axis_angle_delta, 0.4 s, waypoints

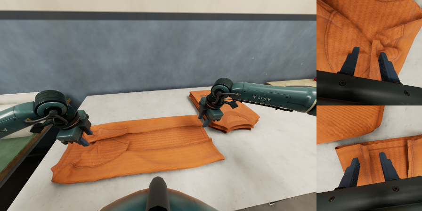R 491 -227 859, 16 3 -99, -97 -15 -16, 40. L 381 296 872, 17 3 -99, 98 13 17, 40. Base. Head 0 38. Camera 116 0 1252, 79 0 -61, 0 -100 0

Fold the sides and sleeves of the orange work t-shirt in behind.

right position: -0.7 2.3 6.5; rotation: -0.16 0.99 -0.03 9.4
left position: 4.4 4.8 4.3; rotation: -0.13 0.99 0.04 9.6
base: 0.0 0.0 0.0
